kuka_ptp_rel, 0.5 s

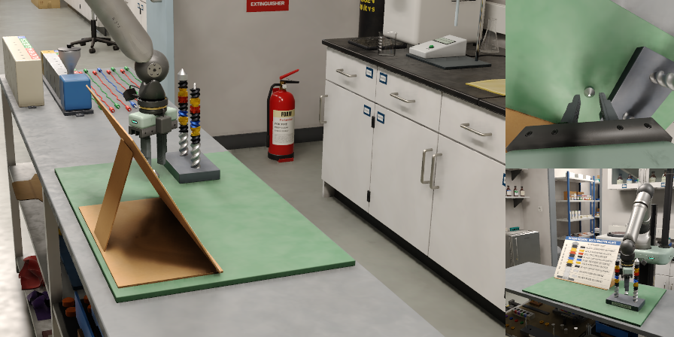R joints -23 48 -15 101 21 33 57, 555 107 60, 0 0 -100, 88 48 0, 35. Torso joints 588. Base. Camera 97 -1693 661, 35 88 -32, 93 -36 1

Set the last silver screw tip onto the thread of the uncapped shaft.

PTP_REL {A1 0.88, A2 3.42, A3 1.27, A4 -0.78, A5 0.93, A6 -2.76, A7 -0.72}
